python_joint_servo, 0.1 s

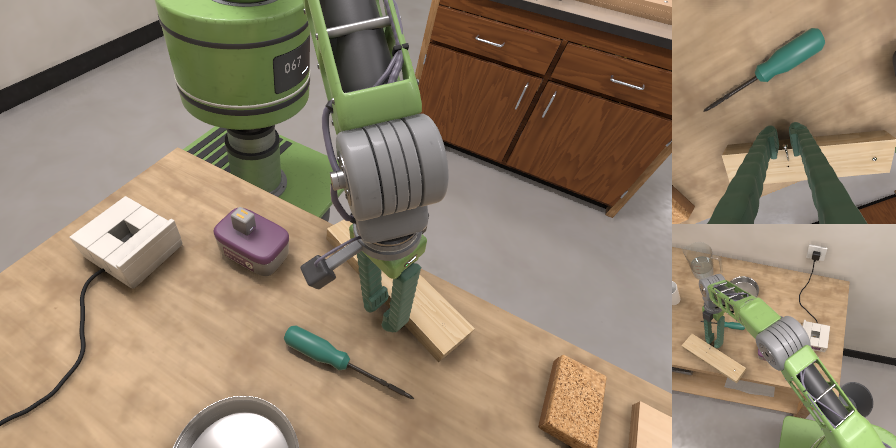R joints 41 67 54 12 63 -117, 657 -426 941, 7 19 -98, -94 33 0, 18. Torso joints 111. Camera 713 -729 1471, -29 58 -76, 86 51 6
arm.servo_j([0.710, 1.174, 0.949, 0.213, 1.105, -2.048])
arm.gripper.move(0.018)
torso.move(0.111)

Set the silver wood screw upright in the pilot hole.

arm.servo_j([0.710, 1.175, 0.946, 0.212, 1.108, -2.056])
arm.gripper.move(0.000)
